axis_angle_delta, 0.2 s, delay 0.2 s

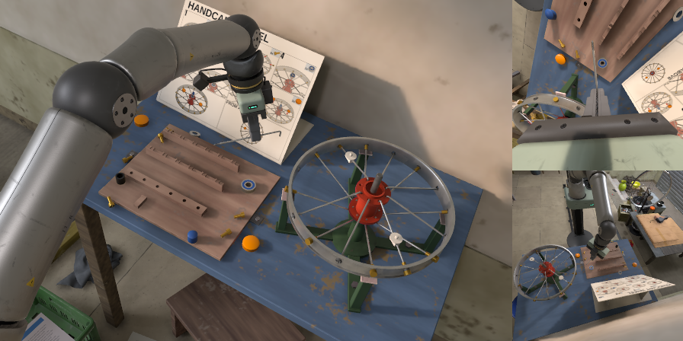R 730 -22 171, 0 -24 -97, 78 61 -15, 1. Camera 37 -334 916, 61 26 -75, 48 -87 9

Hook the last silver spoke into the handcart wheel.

position: 0.1 -10.9 2.9; rotation: -0.27 -0.28 -0.92 23.2; gripper: 0.0
